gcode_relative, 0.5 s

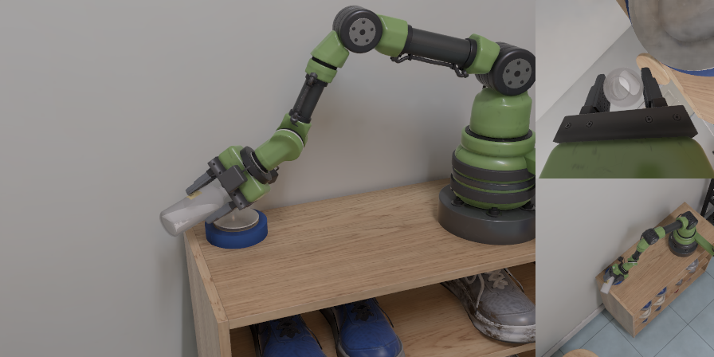R 492 -101 702, 78 -24 -58, -40 53 -75, 48. Camera 624 791 1119, -24 -89 -39, -96 28 -5

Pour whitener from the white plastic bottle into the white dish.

G91 G1 X0.1 Y0.7 Z-0.8 A0.2 B-0.4 C0.2 S44.8
